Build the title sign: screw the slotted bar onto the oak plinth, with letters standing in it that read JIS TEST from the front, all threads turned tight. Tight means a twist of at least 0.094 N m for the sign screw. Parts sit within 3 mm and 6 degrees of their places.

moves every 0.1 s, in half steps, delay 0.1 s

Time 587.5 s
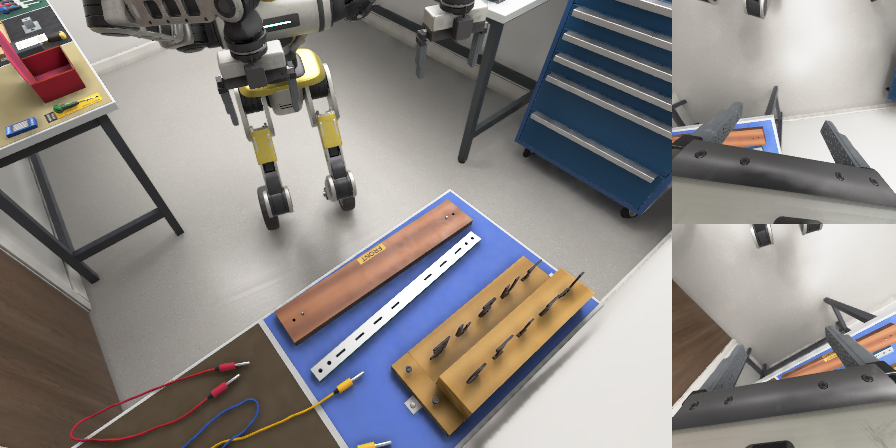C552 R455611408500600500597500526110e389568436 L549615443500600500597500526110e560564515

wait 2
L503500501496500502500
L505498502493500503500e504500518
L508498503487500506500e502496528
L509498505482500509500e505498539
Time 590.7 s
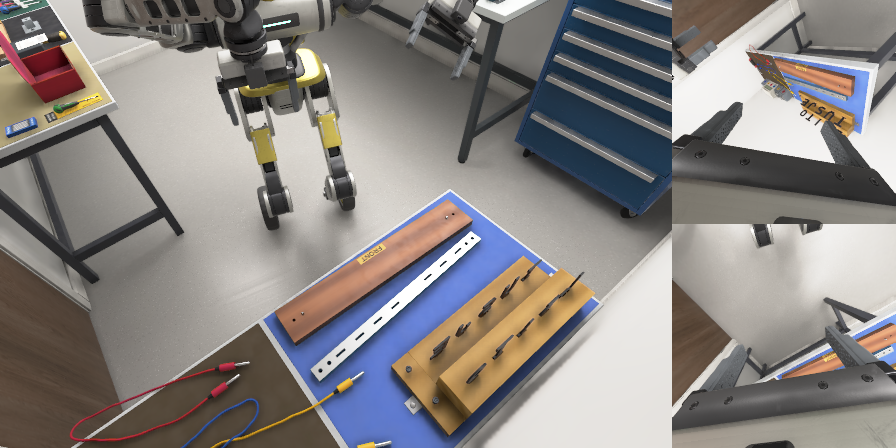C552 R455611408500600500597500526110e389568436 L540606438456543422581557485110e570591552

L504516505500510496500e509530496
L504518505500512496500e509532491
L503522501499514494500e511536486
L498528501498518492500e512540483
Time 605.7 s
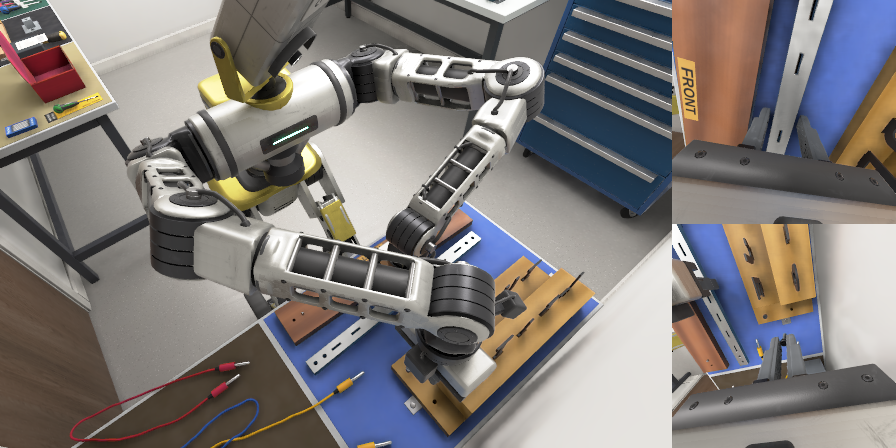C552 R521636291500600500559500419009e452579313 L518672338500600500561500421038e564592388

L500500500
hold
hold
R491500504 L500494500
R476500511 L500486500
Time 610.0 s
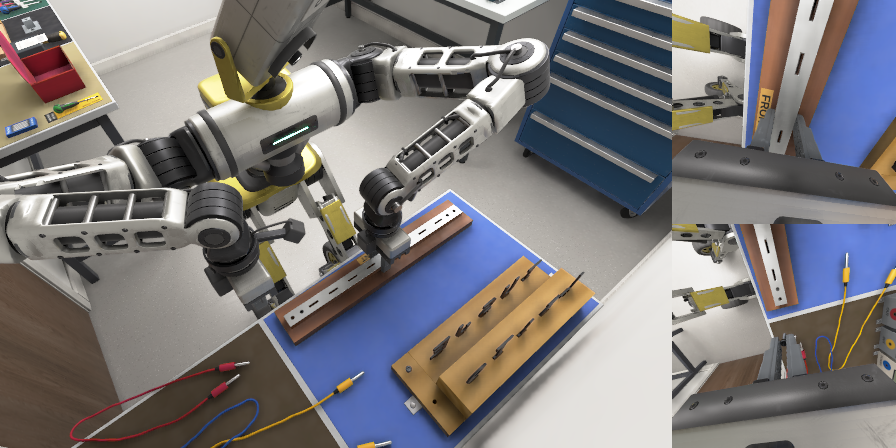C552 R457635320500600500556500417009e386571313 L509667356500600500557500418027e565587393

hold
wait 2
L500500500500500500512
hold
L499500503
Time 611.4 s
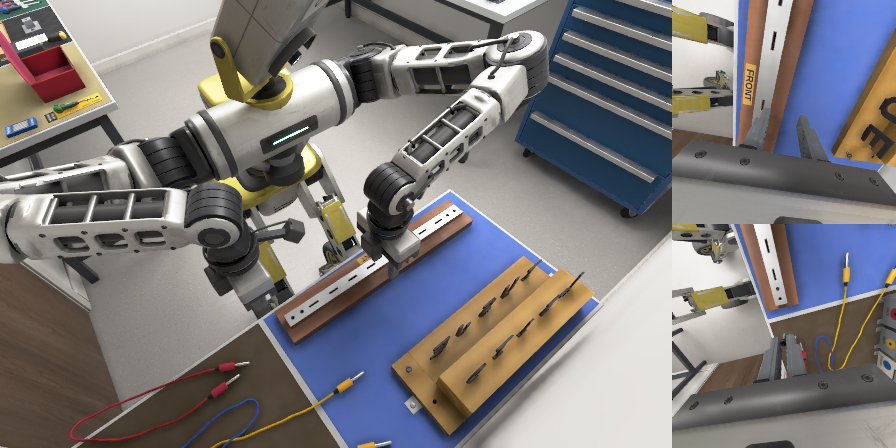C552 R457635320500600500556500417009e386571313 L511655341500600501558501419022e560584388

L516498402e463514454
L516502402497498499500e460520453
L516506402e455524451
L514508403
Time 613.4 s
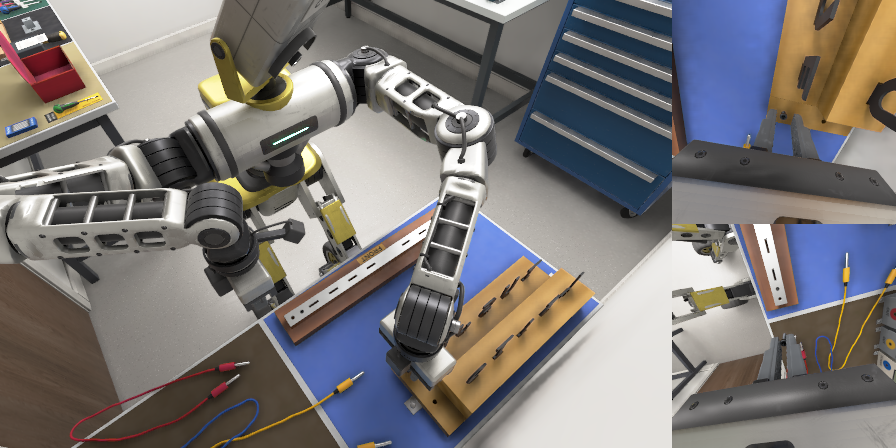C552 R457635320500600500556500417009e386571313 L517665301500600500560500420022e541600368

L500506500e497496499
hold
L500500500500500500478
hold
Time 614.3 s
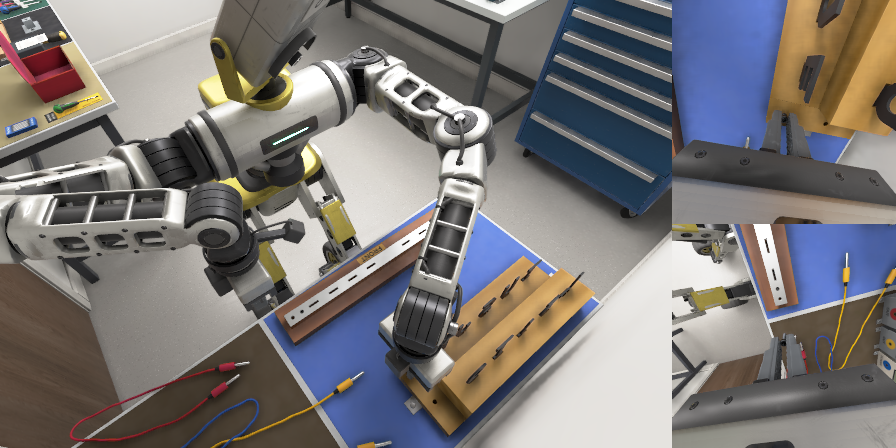C552 R457635320500600500556500417009e386571313 L517665301500600500560500420009e541598368

L498444505500502500500
L495430518
L493448552e535452532
L495476584
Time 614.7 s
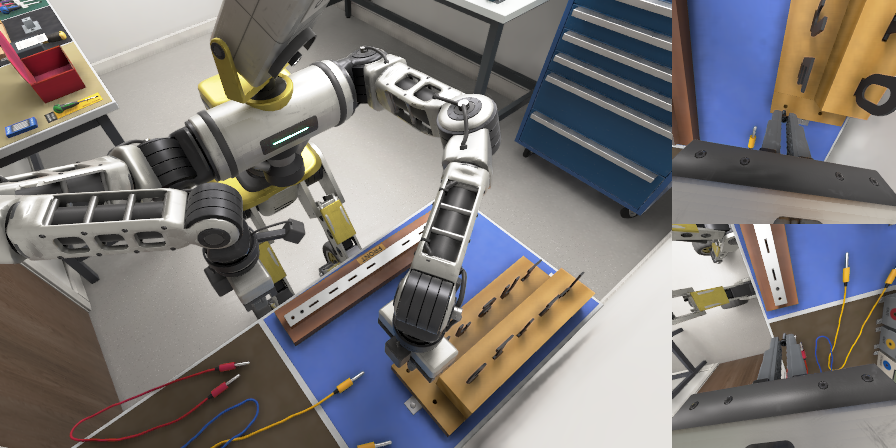C552 R457635320500600500556500417009e386571313 L516653304500600500559500419009e545590372

L517494601
L534498601
L547500599
L549500599503502501500e564488585
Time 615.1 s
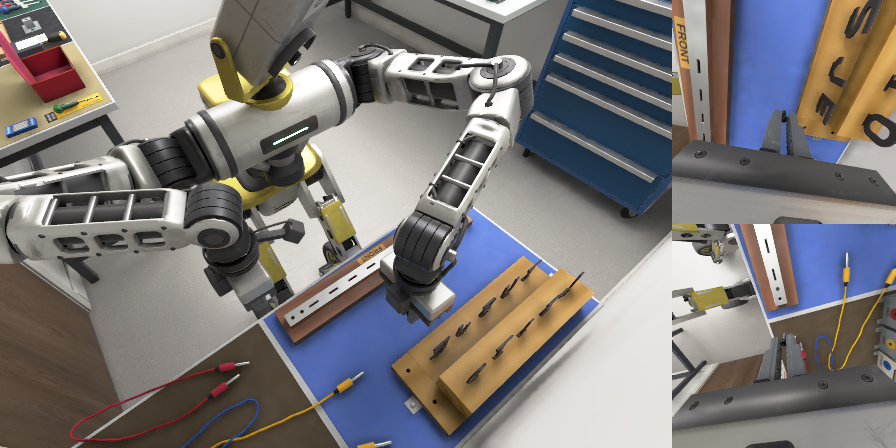C552 R457635320500600500556500417009e386571313 L521652325500600499559499419009e561586388

L551502598e558490590
L551502598e553498592
L551500598e546502598
R503502501 L551500598e540506603
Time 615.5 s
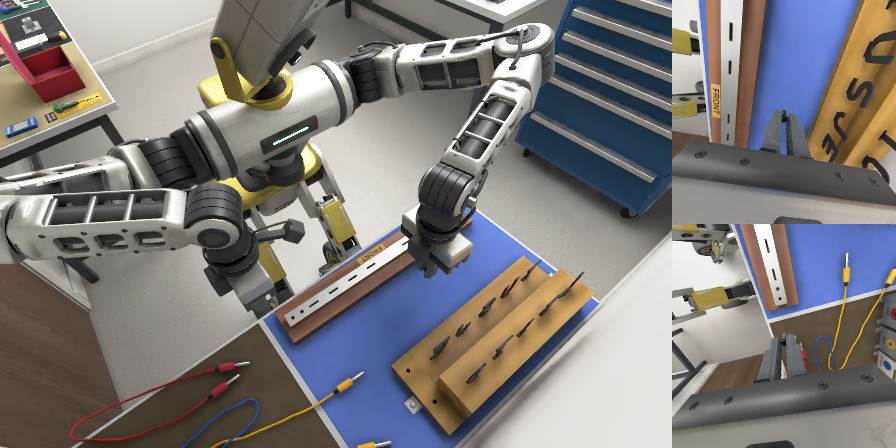C552 R457635320500600500556500417009e385571313 L530652343500600500558500419009e570585402

R510512506 L551500598e533512608
R519524513 L551500598500502500500e525516614
R529546519500498500500 L551500598
R535564523 L548500597
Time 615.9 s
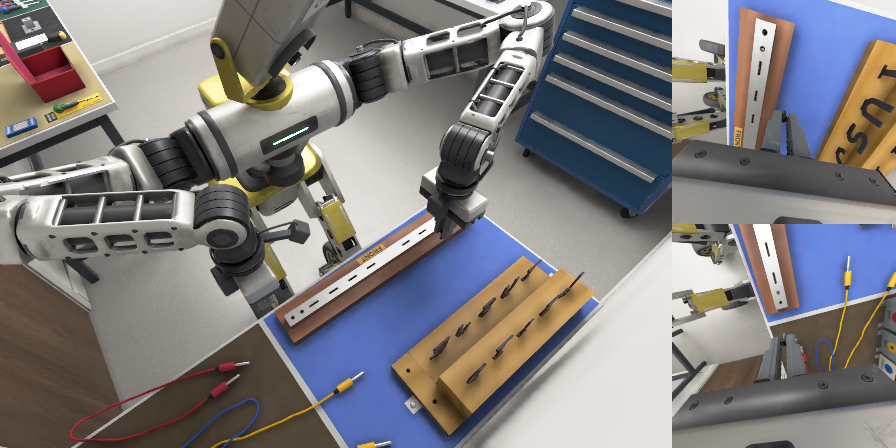C552 R459637322500600500556500417009e388570312 L541652364500600499558500418009e577587426

R529570519 L546506589
R519564511 L540510576
R506550504 L525518548502502499500
R501534502 L509524520
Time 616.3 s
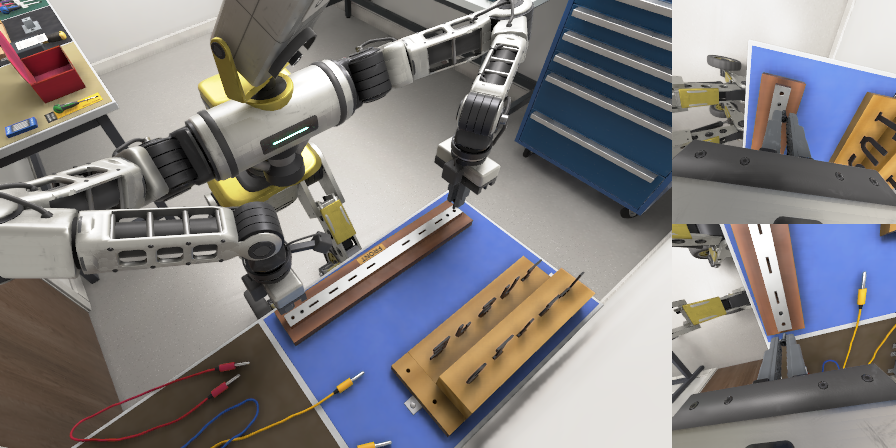C552 R465651325500600500557500418009e400571308 L550652383500600499558499418009e578596451

R500518500 L502518504502500499500
hold
hold
hold
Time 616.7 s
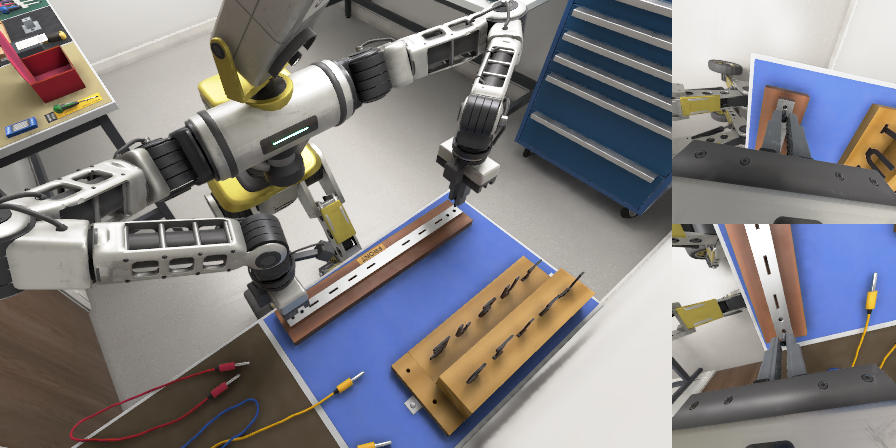C552 R465656326500600500557500418009e401573306 L551656386500600500557500418009e577598453

hold
R500500500
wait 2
R500502500 L502502499
R500506500500498500500 L502506499
R502508499 L502508499
R502510499 L500510500
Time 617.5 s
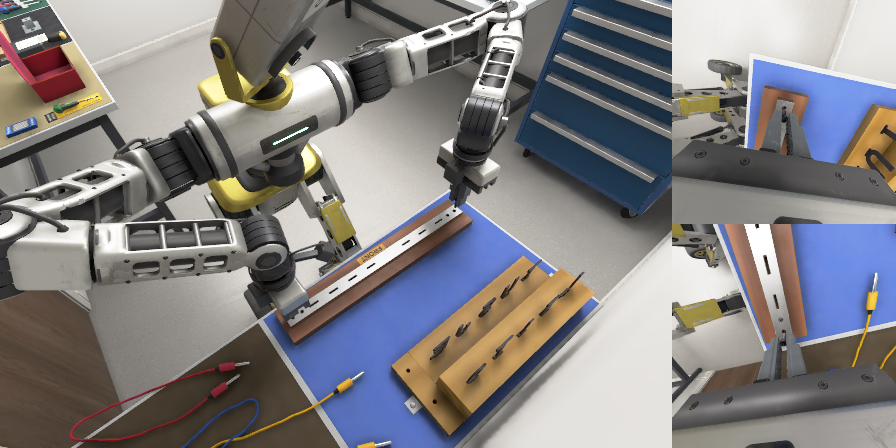C552 R465657326500600500558500418009e402574306 L552657386500600500557500418009e577598453

R500510500 L500510500
R500510500 L500512500
R500510500 L500512500
R500510500e501516493 L500510500
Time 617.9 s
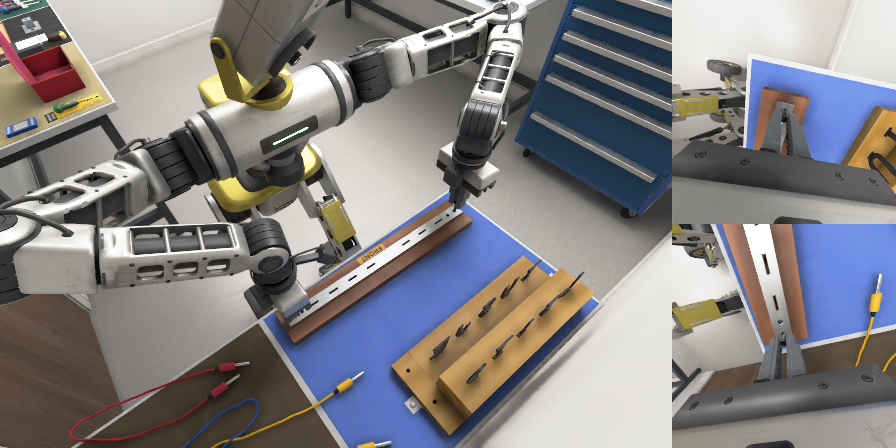C552 R465659326500600500558500418009e403574305 L552659386500600500557500418009e578599453

R500510500e499522489 L500510500
R500514500e499522489 L500512500
R500500500e501496502 L500496500
hold
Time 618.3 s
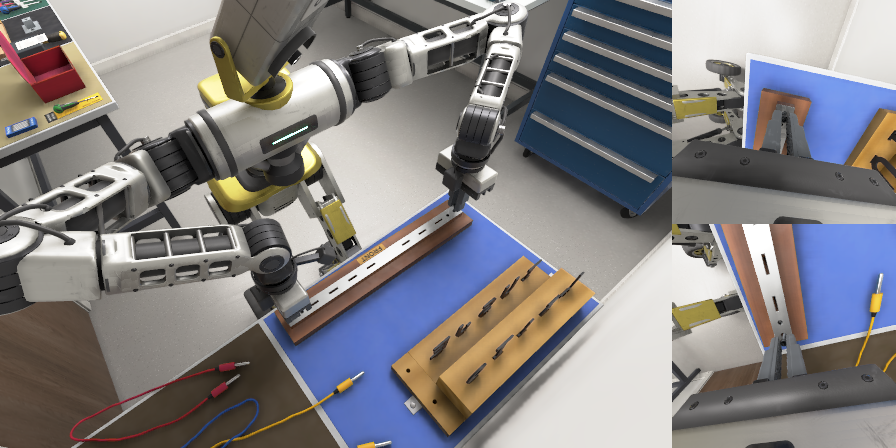C552 R465659325500600500558500418009e402576304 L552661386500600500557500418009e578599453

hold
hold
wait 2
L500502500
L500504500
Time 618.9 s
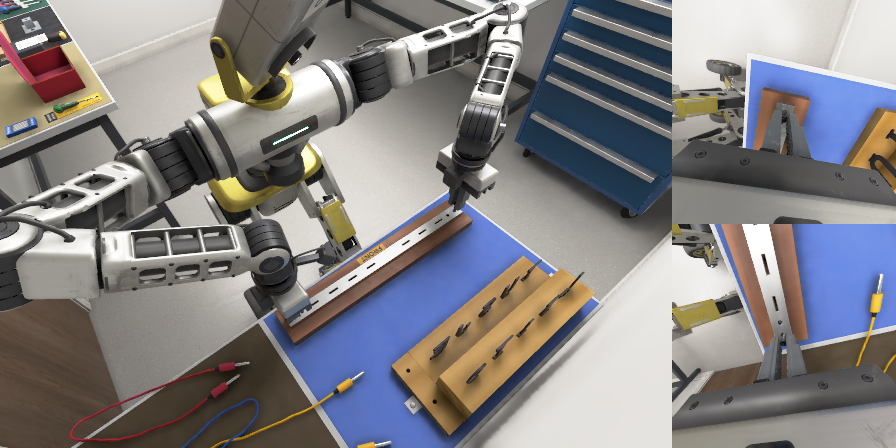C552 R465659326500600500558500418009e402576305 L552660386500600500557500418009e578599453

L500506500
L500508500
L500510500
L500512500
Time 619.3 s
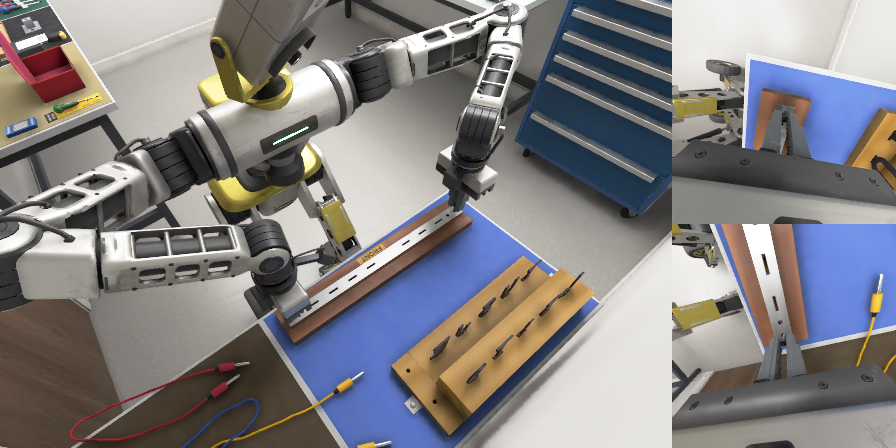C552 R465659326500600500558500418009e402576305 L552662386500600500557500418009e578600453

L500510500
L500510500
L500510500
L500510500
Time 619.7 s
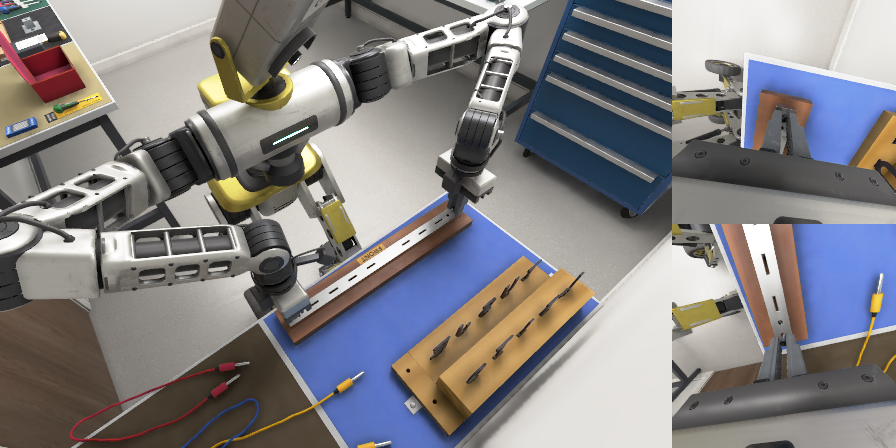C552 R465659326500600500558500418009e402576305 L552664386500600500557500418009e578600452

L500508500
hold
L500500500
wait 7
R500502500
R502506499
R502510499
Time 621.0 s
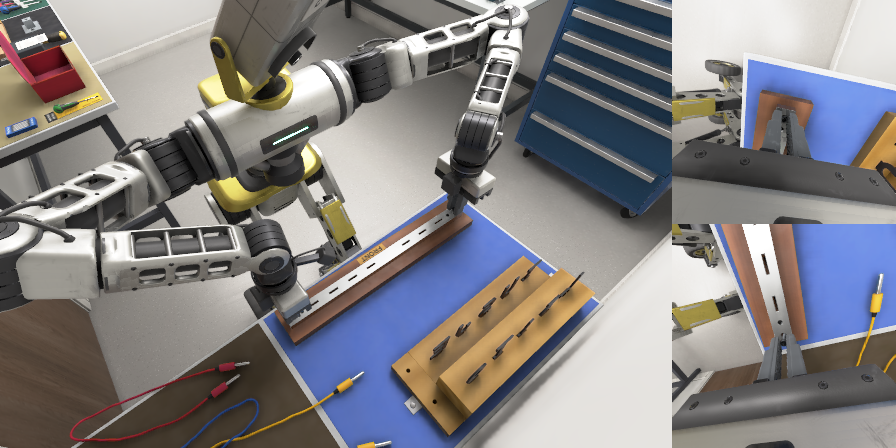C552 R465659326500600500558500418009e403576305 L552664386500600500557500418009e578600452

R500500500
hold
hold
hold
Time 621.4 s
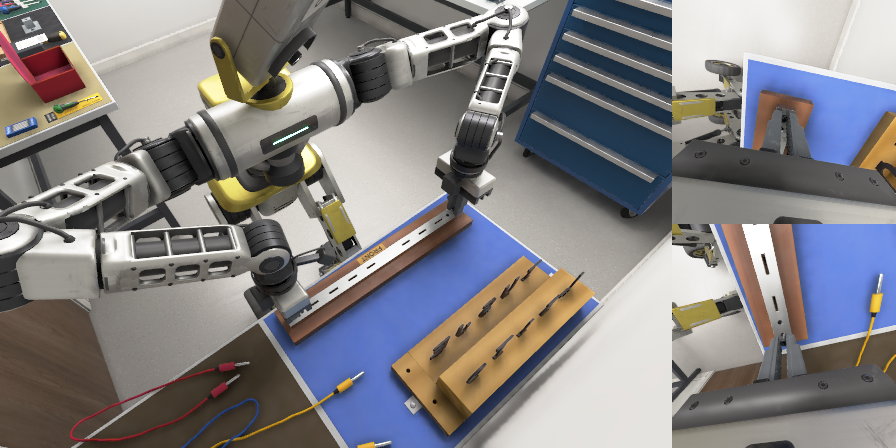C552 R465659326500600500558500418009e402576305 L552664386500600500557500418009e578600452

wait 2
R500494500
R500486500
R501484497
R501486497
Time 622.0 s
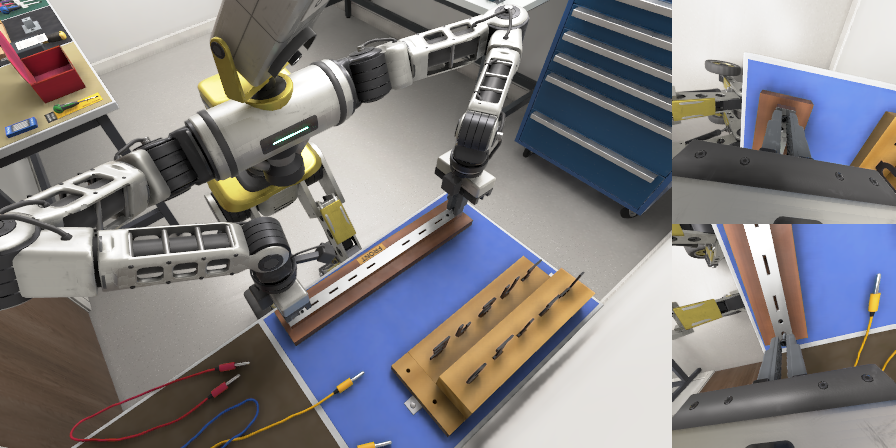C552 R465657325500600500558500418009e402575305 L552664386500600500557500418009e578600452

R500492500
hold
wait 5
R500502500
R501504502
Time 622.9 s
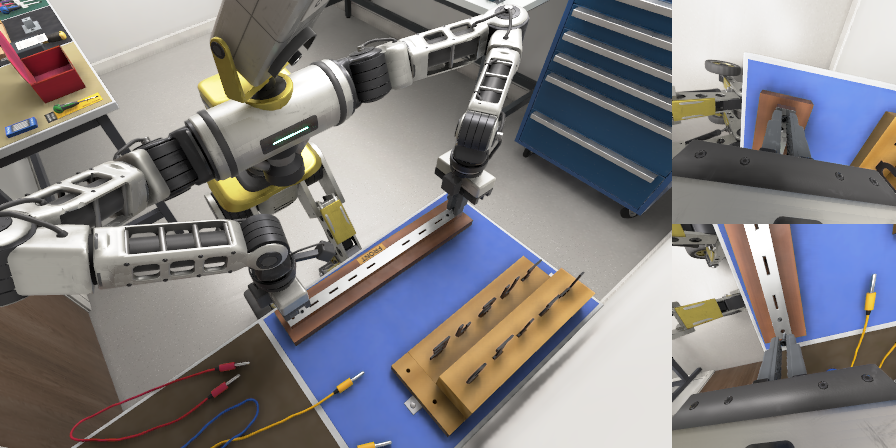C552 R465656325500600500558500418009e401575305 L552664386500600500557500418009e578600452

R501508502
R500510500
R500510500
R500510500
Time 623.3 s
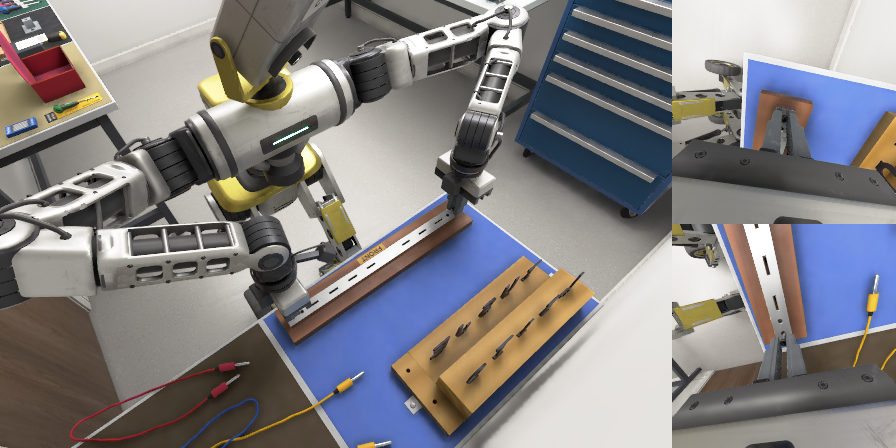C552 R465658325500600500558500418009e402576305 L552664386500600500557500418009e578600452

R500510500
R500512500
R500512500
R500500500
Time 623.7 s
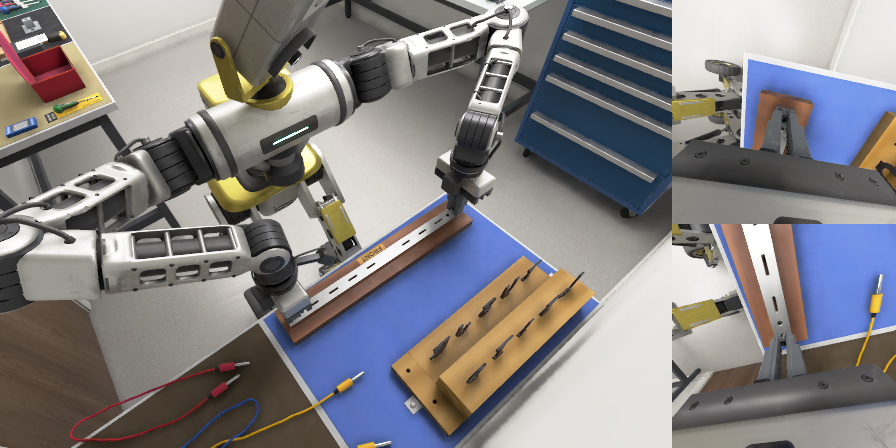C552 R466659326500600500558500418009e403576304 L552664386500600500557500418009e578600452

hold
hold
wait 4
R501500497
hold
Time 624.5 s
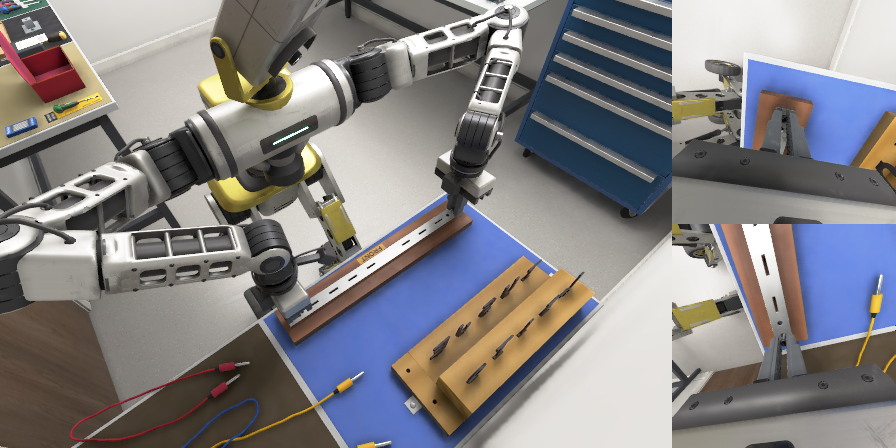C552 R466659326500600500558500418009e402576304 L552664386500600500557500418009e578600452

R501504497
R500508500
R500512500
R500500500
hold
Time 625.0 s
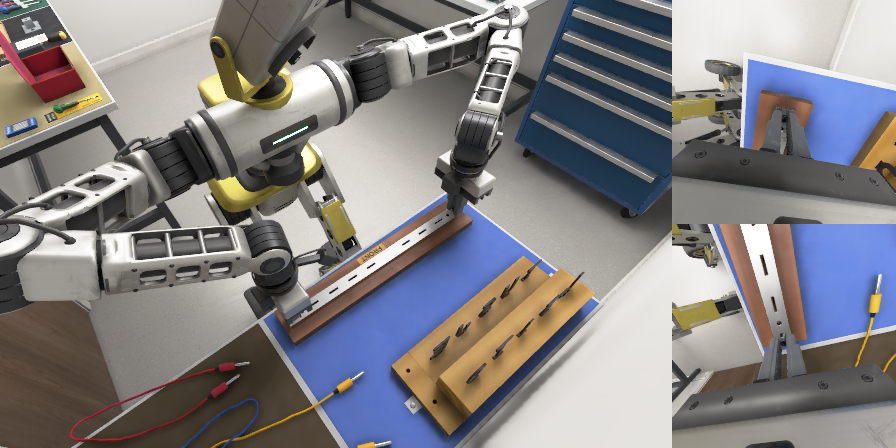C552 R466659325500600500558500418009e403577304 L552664386500600500557500418009e578600452

hold
hold
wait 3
R498498501
R497496504
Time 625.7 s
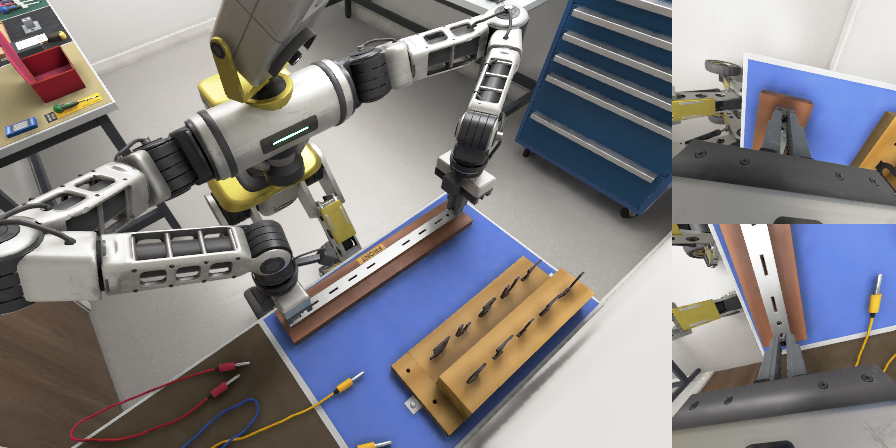C552 R466659325500600500558500418009e402577304 L552664386500600500557500418009e578600452

R497498504
R497500504
R498504501
R500506500
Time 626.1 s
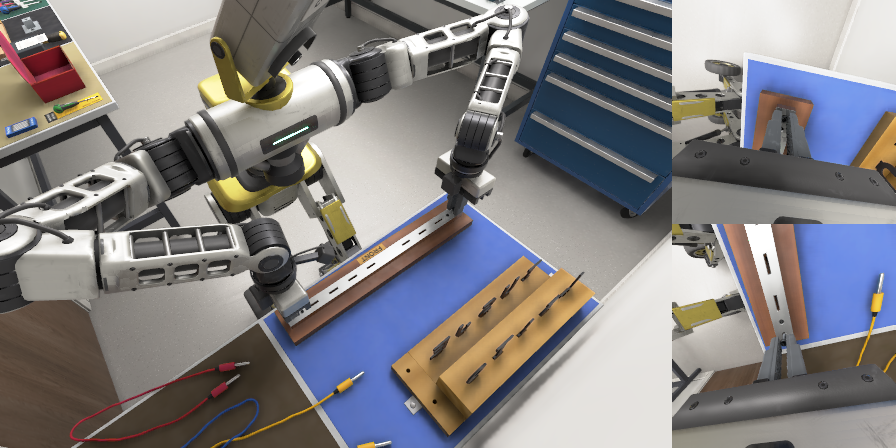C552 R465659326500600500558500418009e402577304 L552664386500600500557500418009e578600452

R500508500
R500508500
R500510500
R500510500
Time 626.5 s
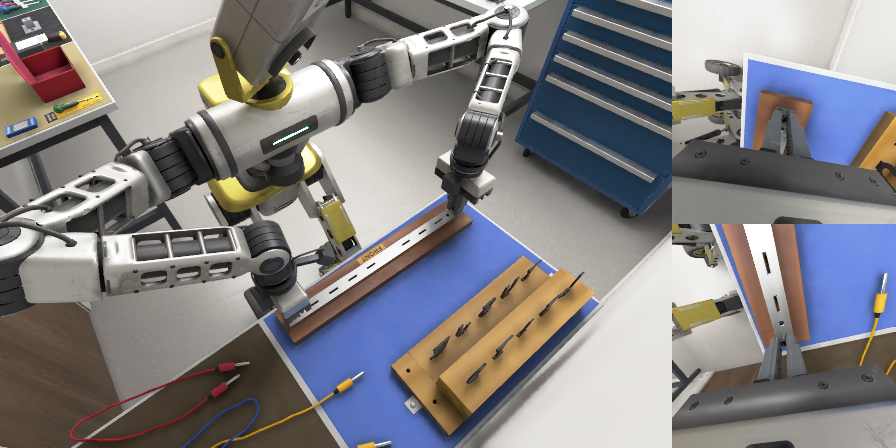C552 R465661326500600500558500418009e403577304 L552664386500600500557500418009e578600452

R499510498
R499510498
R502510499
R502510499
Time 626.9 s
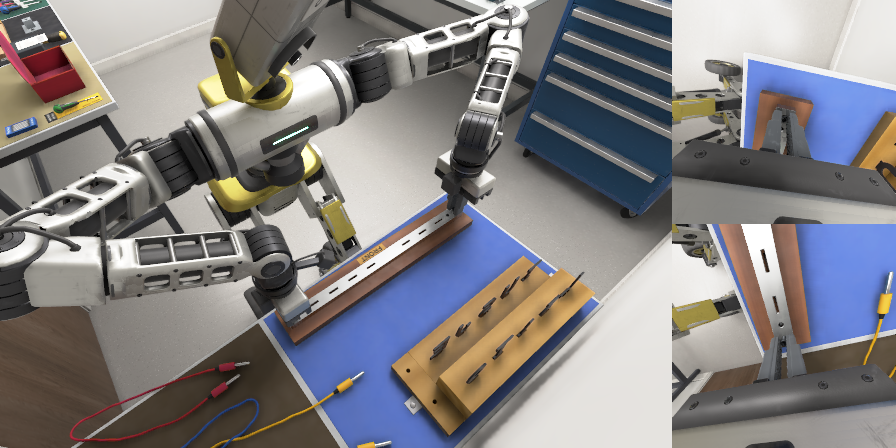C552 R465663326500600500558500418009e403578303 L552664386500600500557500418009e578600452

R501512497
R501510497
R500500500500500500500
hold
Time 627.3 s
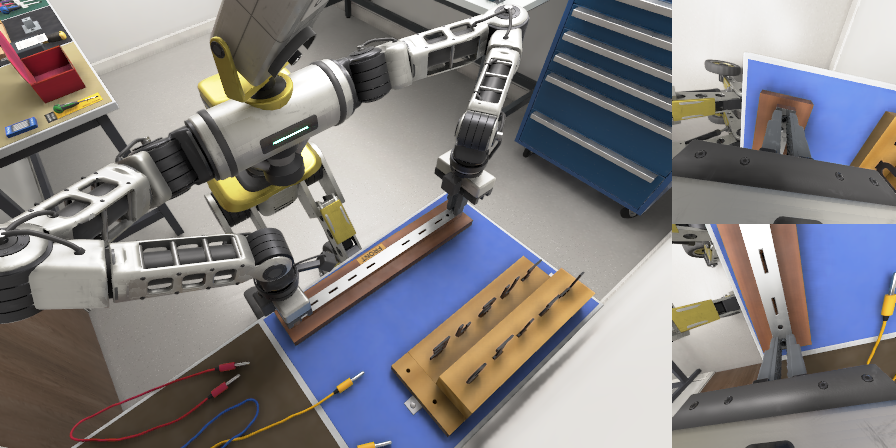C552 R465664326499600501558501418009e404579303 L552664386500600500557500418009e578600452

hold
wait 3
R501500497497546499500e496508497 L500502500500540500500
R501502497497594499500 L500502500500582500500
R499504498497612499500 L500504500500598500500
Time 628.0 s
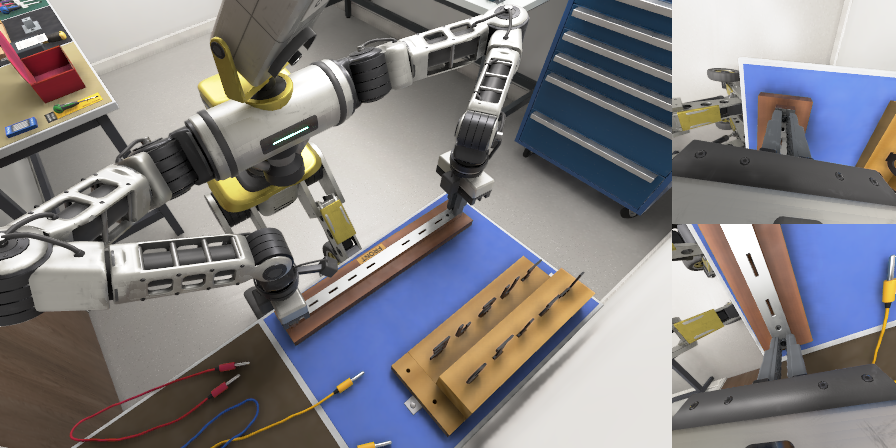C552 R465664326500600501527501404009e403580303 L552664386500600500531500405009e578600452

R500504500497612499500 L500504500500598500500
R500504500498612501500 L499504498500598500500
R500504500498612501500 L499504498500600500500e500496496
R500504500498612501500e503510496 L499504498500600500500
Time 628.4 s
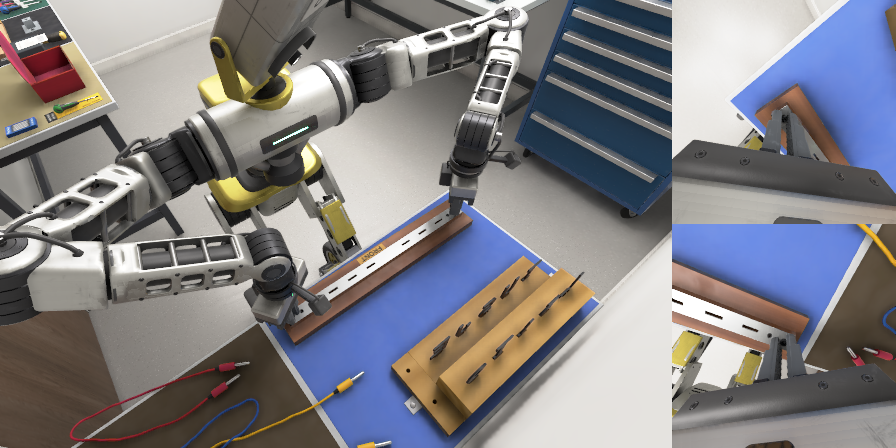C552 R465664326501600501447501415009e403579303 L552664386500600500459500409009e578601452

R500504500498612501500 L497504499500598500500
R500504500498612501500 L497504499500598500500
R500504500498612501500 L497504499501598502500
R500504500499612503500e512488503 L497504499501600502500
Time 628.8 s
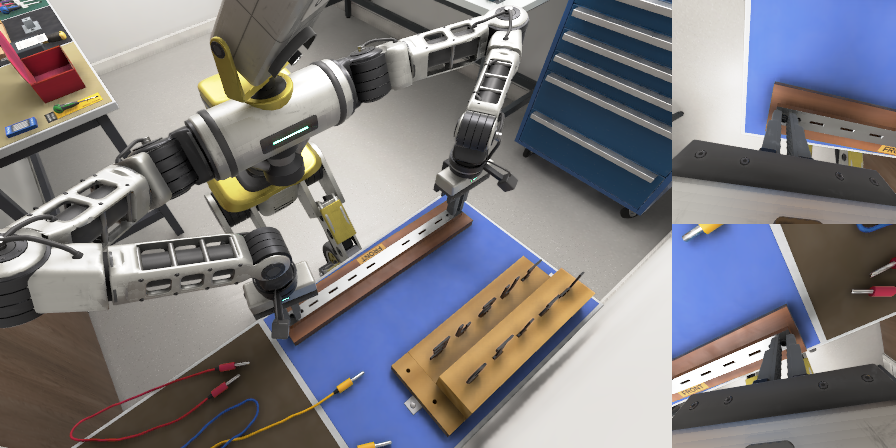C552 R465664326501600500404501472009e403581302 L552664386501600500413501451009e578601452

R500504500501612502500 L497504499500592500500
R500504500501612502500e513486505 L497504499500558500500
R500504500501604502500 L497504499501522502500
R500504500501566502500
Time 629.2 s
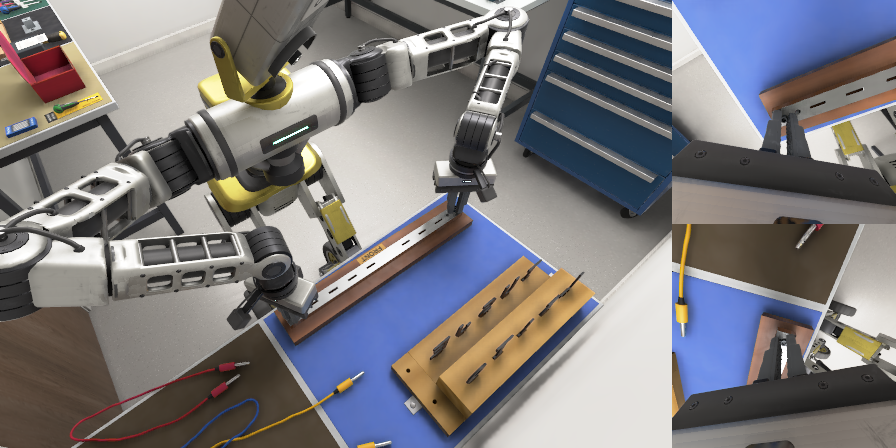C552 R465664326501600500414501552009e404578303 L552664386501600500400501502009e578601452

hold
hold
hold
R500502500501452502510 L497502499500452500510e501494502
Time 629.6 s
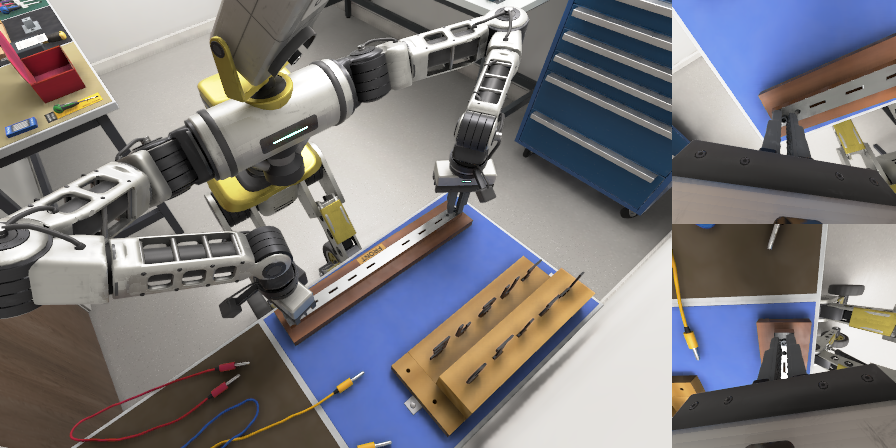C552 R465664326501600500426501568009e404577304 L552664386501600500400501503009e578601452

R500502500501406502507 L498502501500406500507
R500500500501388502500e498510496 L500498500500388500500
R500498500500388500500 L500498500500388500500
R500498500500388500500 L502500499500388500500
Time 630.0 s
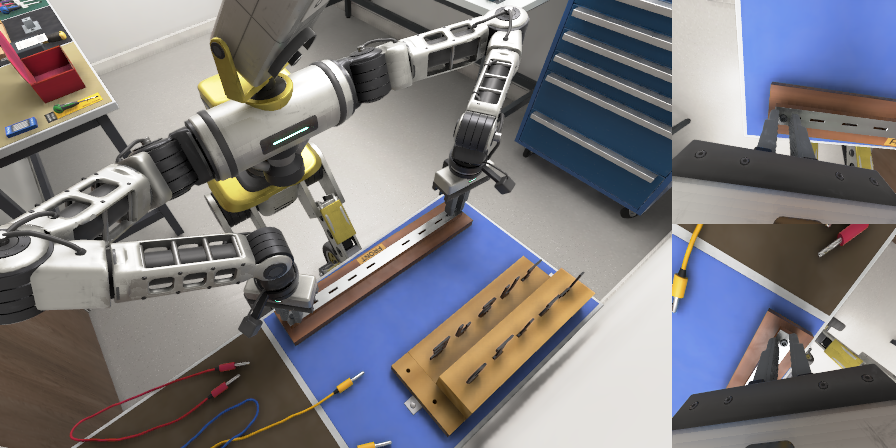C552 R465664326500600500400500509016e404579303 L551664386500600500419500442016e578601452

R500500500500386500500e496508497 L500500500500388500500e500496500
R502500499500386500500 L500500500500386500500
R500500500500388500500 L500500500500388500500
R499500498500388500500e496508497 L500502500500388500500
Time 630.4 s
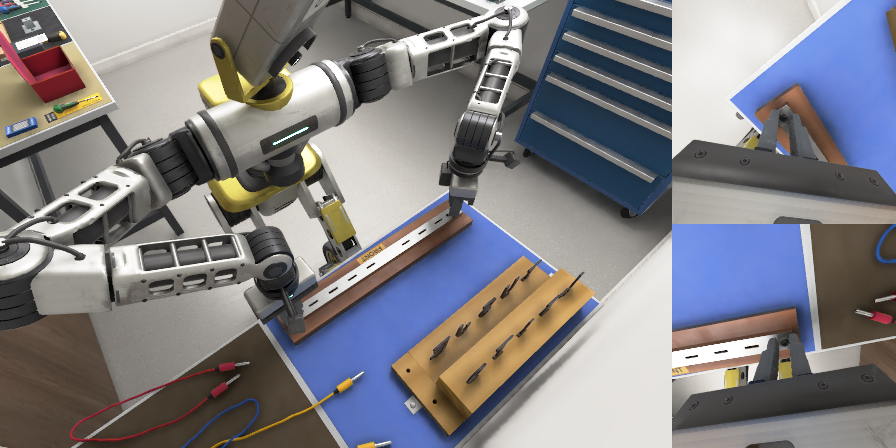C552 R465664326500600500434500425016e403582302 L551664386500600500499500400016e578601452

R500500500500386500500 L500500500500388500500
R500500500500388500500 L500500500500388500500e499496498
R500502500500388500500 L500500500500386500500
R500500500500388500500e499506498 L500500500500386500500
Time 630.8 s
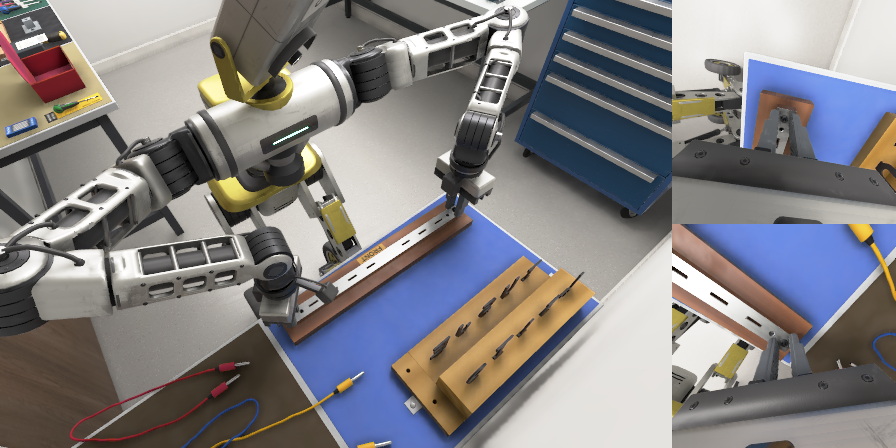C552 R465664326500600500512500401016e402584301 L552664386500600500574500432016e578601452

R500500500500388500500 L500500500500388500500
R500500500500386500500 L500500500500388500500
R500502500500386500500e499506498 L500500500500388500500e499496498
R500500500500388500500 L500500500500388500500
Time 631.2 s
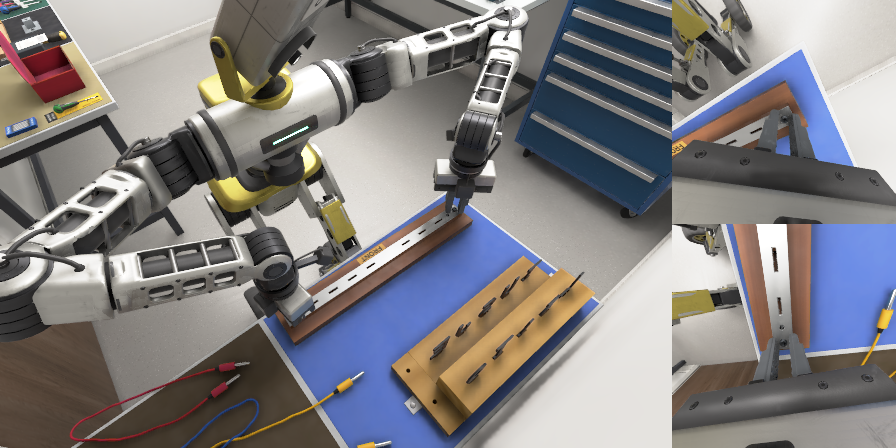C552 R465664326500600500582500442016e402586301 L552664386500600500600500509016e578601453

R500500500500388500500 L500500500500388500500
R500500500500388500500 L500500500500386500500
R500500500500388500500e500504500 L500500500500386500500e500496500
R500500500500386500500 L500500500500388500500
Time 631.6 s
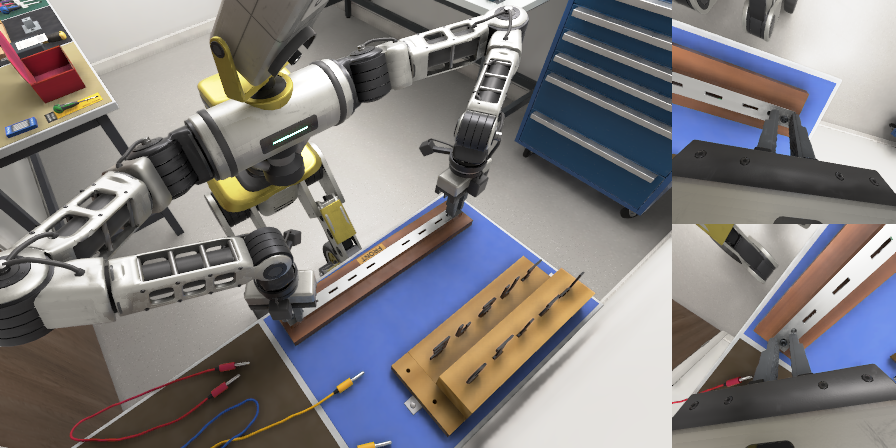C552 R465664326500600500598499522016e401587300 L552664386500600500559500580016e578600452

R500500500500386500500 L500500500500388500500
R500502500498388501500e502504499 L500502500501388502500
R500502500498388501500 L500504500500388500500e500498500
R500502500501388502500 L500504500500388500500
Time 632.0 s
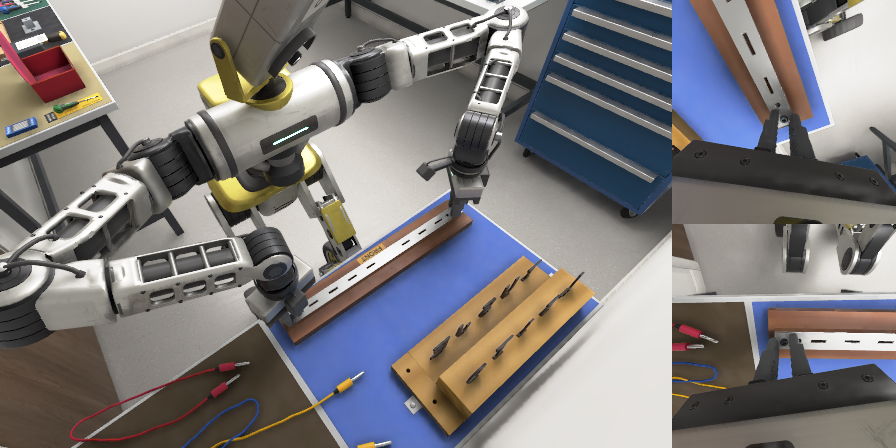C552 R465664326500600499549500587016e401588300 L552665386500600500481500598016e578600452

R500502500501402502484 L500502500500402500484
R500502500500480500500e502502499 L500502500500480500500
R500502500500564500500 L500502500500564500500
R500502500500604500500e501492502 L500502500500604500500
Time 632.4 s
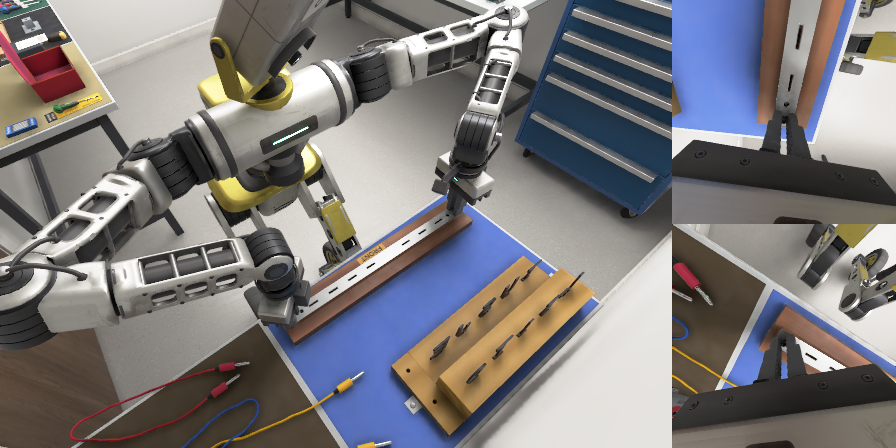C552 R465665326500600500533500594009e401589300 L552665386500600500464500593009e578600452

R500502500500612500500 L500502500500612500500e500500500
R500502500500614500500 L500502500500614500500
R500502500500614500500 L500502500500616500500
R500502500500614500500e501494502 L500502500500616500500e500498500
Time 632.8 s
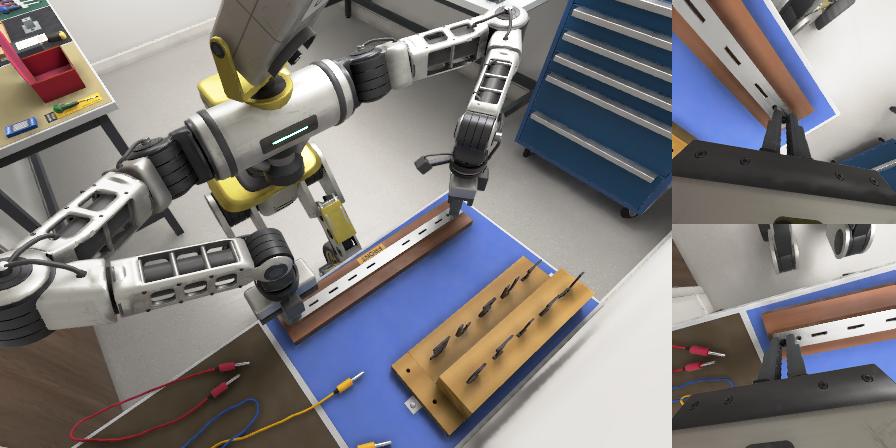C552 R465665326500600500592500539009e401588300 L552665386500600500544500590009e578601452

R500502500500612500500 L500502500500614500500
R500502500498612501500 L500502500500614500500
R500502500500612500500e504492503 L498502501500614500500
R502500499500612500500 L498502501500614500500
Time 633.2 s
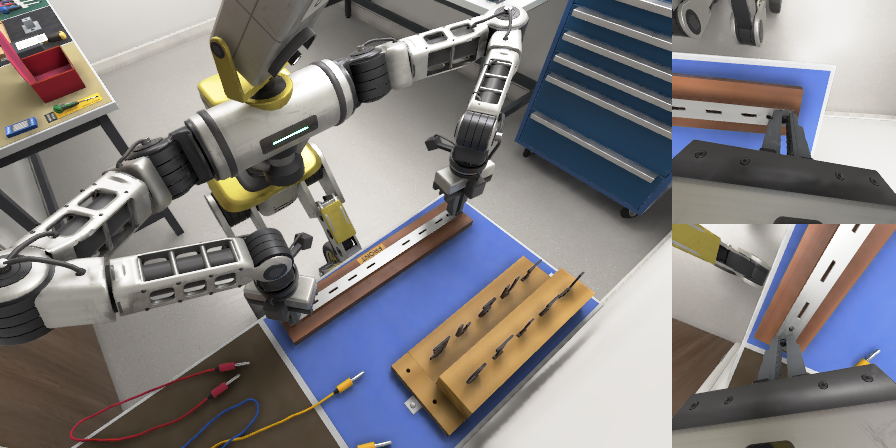C552 R465665326500600500591500458009e401586301 L552665386500600500596500528009e578601452

R502500499500614500500 L498502501501616502500e500494500
R502500499500614500500 L499502498500616500500
R502500499500612500500e504488503 L499502498500616500500
R503500501500612500500 L497502499500614500500
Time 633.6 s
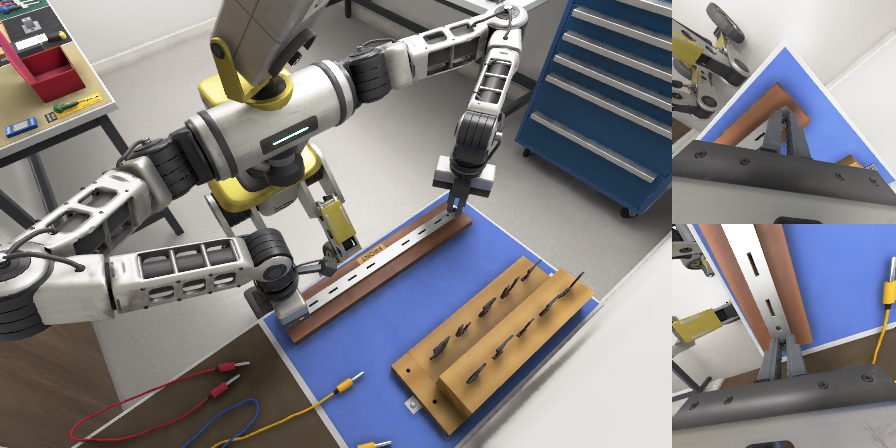C552 R465665326500600500539500408009e402586301 L552665386500600500590500456009e578600453

R503500501500614500500 L498502501500614500500
R503500501500614500500 L498502501500616500500
R502500499500614500500e506488504 L497502499500616500500e501496497
R502500499500614500500 L497502499500614500500
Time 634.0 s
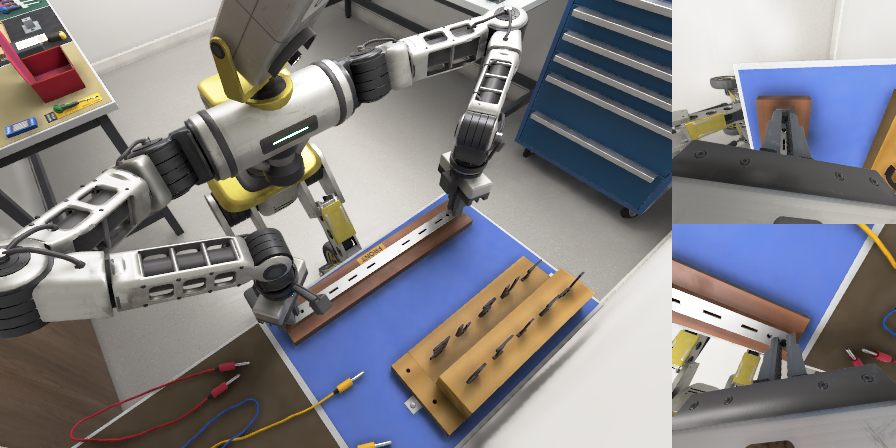C552 R465665326500600500449500414009e402583302 L552665386500600500517500401009e578601452

R502500499500614500500 L498502501500616500500
R502500499500616500500e506490504 L498502501500616500500
R502500499500616500500 L498502501500614500500
R500500500500614500500 L498502501500614500500
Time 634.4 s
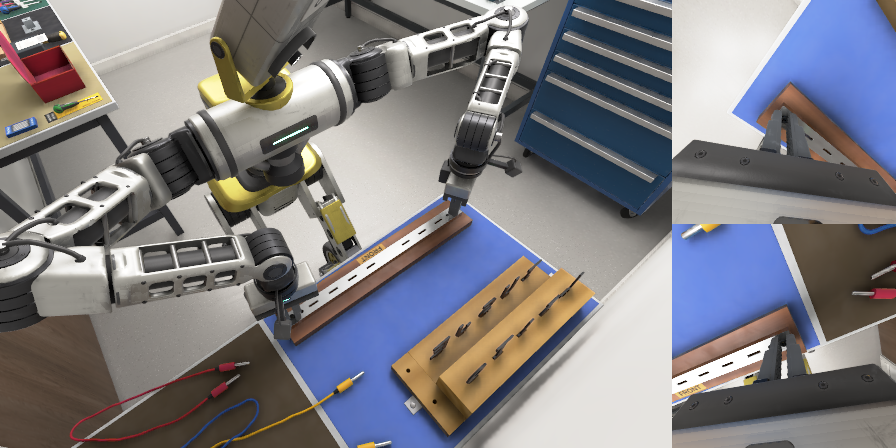C552 R465665326500600500402500481009e403581302 L552665386500600500438500421009e578601452

R500500500500614500500e506488504 L498502501500614500500e497496499
R500500500500614500500 L500502500500616500500
R500500500500608500500 L500502500500610500500
R500500500500568500500 L500502500500568500500
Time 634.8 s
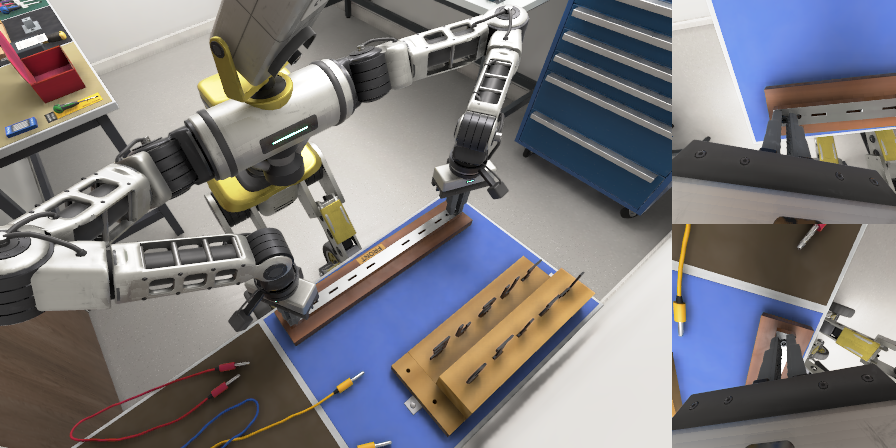C552 R465665326500600500419500558009e404579303 L551665386500600500400500492009e578601452

R500500500500526500500 L500502500500526500500
hold
hold
R500500500500454500510e498498501 L500500500500454500510
